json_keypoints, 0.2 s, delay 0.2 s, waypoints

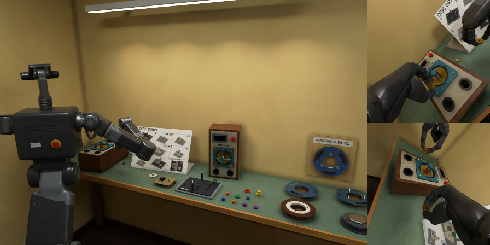R 344 -299 174, 1 0 -100, 86 52 1, 15, tips 15 33 124, 24 62 125, 7 63 125, -10 43 55, -22 42 51. L 449 -96 227, 0 0 -100, -71 71 0, 14, tips 15 -32 124, 24 -61 125, 6 -61 125, -10 -43 56, -22 -42 51. Base. Camera -1505 -610 836, 96 -7 -26, -8 -100 -2
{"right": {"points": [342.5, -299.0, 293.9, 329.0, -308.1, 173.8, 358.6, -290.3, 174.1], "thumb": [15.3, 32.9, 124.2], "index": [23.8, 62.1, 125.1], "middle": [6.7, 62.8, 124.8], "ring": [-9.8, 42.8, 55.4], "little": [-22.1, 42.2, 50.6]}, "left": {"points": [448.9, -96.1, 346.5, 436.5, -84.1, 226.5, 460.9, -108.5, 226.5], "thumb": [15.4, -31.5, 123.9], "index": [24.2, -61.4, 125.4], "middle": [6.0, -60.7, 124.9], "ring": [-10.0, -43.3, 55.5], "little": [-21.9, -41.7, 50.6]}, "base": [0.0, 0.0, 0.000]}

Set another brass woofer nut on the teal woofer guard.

{"right": {"points": [343.3, -298.6, 294.2, 334.8, -303.9, 174.1, 352.8, -293.1, 174.2], "thumb": [17.3, 45.9, 120.2], "index": [22.6, 56.0, 123.3], "middle": [5.4, 57.2, 122.8], "ring": [-9.8, 43.0, 55.2], "little": [-21.5, 41.3, 51.3]}, "left": {"points": [465.0, -80.4, 290.0, 457.8, -73.3, 170.0, 472.8, -86.8, 170.0], "thumb": [16.7, -44.4, 119.9], "index": [22.8, -54.1, 123.1], "middle": [6.1, -55.8, 123.1], "ring": [-10.1, -43.6, 55.3], "little": [-21.3, -40.8, 51.2]}, "base": [-0.3, 0.2, 0.000]}
